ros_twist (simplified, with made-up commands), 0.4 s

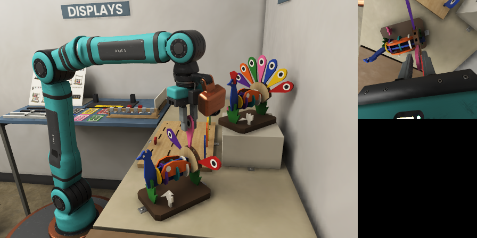R 518 -409 1076, 1 0 -100, 95 31 0, 22. Camera 332 -1068 1351, 22 91 -35, 97 -24 -4

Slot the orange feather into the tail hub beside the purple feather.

twist: {linear: {x: 0.000, y: 0.047, z: 0.170}, angular: {x: 0.01, y: 0.00, z: -0.09}}
gripper: {position: 0.022}
